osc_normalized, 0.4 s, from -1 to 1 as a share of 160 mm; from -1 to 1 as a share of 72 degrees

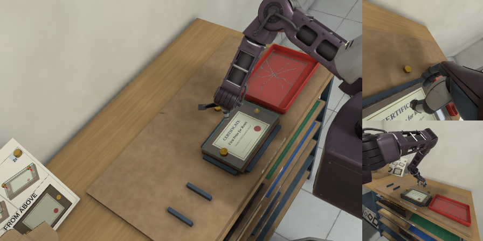R 495 -157 114, -1 0 -100, 52 -85 0, 36, tips 13 15 104, 20 64 105, 5 63 105, -8 34 56, -18 33 50. Base. Camera 17 500 1089, 47 -43 -77, -79 -59 -15

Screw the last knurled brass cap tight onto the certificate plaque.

[0.352, -0.252, -0.088, 0.000, 0.002, 0.469, 0.11, 0.000, 0.000, 0.000, 0.000, 0.000, 0.000, 0.000, 0.000, 0.000, 0.000, 0.000, 0.000, 0.000, 0.000, 0.000, 0.000, 0.000, 0.000]
